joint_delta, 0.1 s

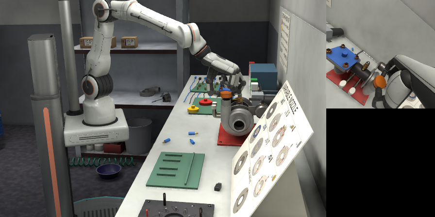R joints 46 9 99 19 45 -59, 554 -381 1014, 6 -2 -100, 96 -29 6, 24, tips 24 35 154, 24 96 156, 9 64 89, -15 61 80, -31 59 72. Torso joints 427. Base. Camera 28 -1835 1450, 17 94 -30, 98 -19 -3

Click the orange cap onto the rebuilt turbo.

R498498504500497502484t501509498i502490496m500500500r500500500l501500500 B500500500
